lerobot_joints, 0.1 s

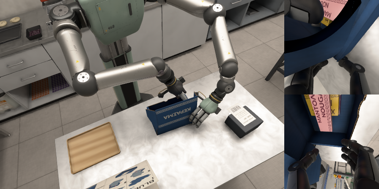R joints 76 14 -92 97 -58 -26 -8, 523 116 113, 27 39 -88, -96 21 -21, 60, tips 0 -44 145, 23 34 147, 0 34 147, -23 34 147. L joints 77 30 -104 62 -39 31 48, 648 98 54, 4 -65 -76, -12 75 -65, 16, tips 0 17 145, 23 -15 146, 0 -16 147, -23 -16 146. Torso joints 833. Base. Camera 896 -281 867, -56 24 -80, 52 85 -11
{"right_j1.pos": 75.8, "right_j2.pos": 14.1, "right_j3.pos": -92.0, "right_j4.pos": 96.8, "right_j5.pos": -58.0, "right_j6.pos": -25.6, "right_j7.pos": -8.1, "right_grip.pos": 48, "right_thumb_x.pos": 0.0, "right_thumb_y.pos": -44.2, "right_thumb_z.pos": 145.0, "right_index_x.pos": 23.0, "right_index_y.pos": 34.0, "right_index_z.pos": 146.8, "right_middle_x.pos": 0.0, "right_middle_y.pos": 33.9, "right_middle_z.pos": 146.7, "right_ring_x.pos": -23.0, "right_ring_y.pos": 33.8, "right_ring_z.pos": 147.1, "left_j1.pos": 76.6, "left_j2.pos": 30.4, "left_j3.pos": -104.4, "left_j4.pos": 62.3, "left_j5.pos": -38.8, "left_j6.pos": 30.9, "left_j7.pos": 48.5, "left_grip.pos": 13, "left_thumb_x.pos": 0.0, "left_thumb_y.pos": 17.4, "left_thumb_z.pos": 144.8, "left_index_x.pos": 23.0, "left_index_y.pos": -15.3, "left_index_z.pos": 146.1, "left_middle_x.pos": 0.0, "left_middle_y.pos": -16.5, "left_middle_z.pos": 146.9, "left_ring_x.pos": -23.0, "left_ring_y.pos": -15.8, "left_ring_z.pos": 146.4, "t1.pos": 832.6, "forward.pos": 0.0, "left.pos": 0.0, "turn_left.pos": 0.0}

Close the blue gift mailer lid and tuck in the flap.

{"right_j1.pos": 75.8, "right_j2.pos": 14.0, "right_j3.pos": -91.9, "right_j4.pos": 96.4, "right_j5.pos": -58.0, "right_j6.pos": -25.1, "right_j7.pos": -8.3, "right_grip.pos": 45, "right_thumb_x.pos": 0.0, "right_thumb_y.pos": -38.7, "right_thumb_z.pos": 144.9, "right_index_x.pos": 23.0, "right_index_y.pos": 33.9, "right_index_z.pos": 146.8, "right_middle_x.pos": 0.0, "right_middle_y.pos": 34.2, "right_middle_z.pos": 146.8, "right_ring_x.pos": -23.0, "right_ring_y.pos": 34.2, "right_ring_z.pos": 147.1, "left_j1.pos": 76.5, "left_j2.pos": 30.5, "left_j3.pos": -104.3, "left_j4.pos": 62.5, "left_j5.pos": -38.6, "left_j6.pos": 30.7, "left_j7.pos": 48.3, "left_grip.pos": 13, "left_thumb_x.pos": 0.0, "left_thumb_y.pos": 17.8, "left_thumb_z.pos": 145.0, "left_index_x.pos": 23.0, "left_index_y.pos": -12.8, "left_index_z.pos": 145.4, "left_middle_x.pos": 0.0, "left_middle_y.pos": -15.7, "left_middle_z.pos": 146.5, "left_ring_x.pos": -23.0, "left_ring_y.pos": -16.0, "left_ring_z.pos": 146.4, "t1.pos": 832.6, "forward.pos": 0.0, "left.pos": 0.1, "turn_left.pos": 0.0}
